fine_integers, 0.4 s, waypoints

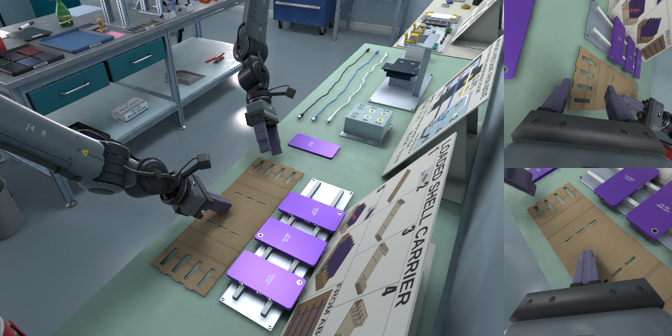R 355 -36 21, 37 62 -69, 86 -50 1, 0. L 354 179 49, 56 -50 -66, 1 -79 61, 66. Base. Camera 732 -473 586, -44 65 -62, 84 54 -3
35513,-3551,2093,-22370,-12870,-9592,0,35421,17914,4885,23928,2566,7290,6566,0,0,0

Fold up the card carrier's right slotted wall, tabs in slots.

35120,-3843,1215,-22520,-12970,-9354,0,35131,17143,3229,28048,39,3378,5043,-9,9,3
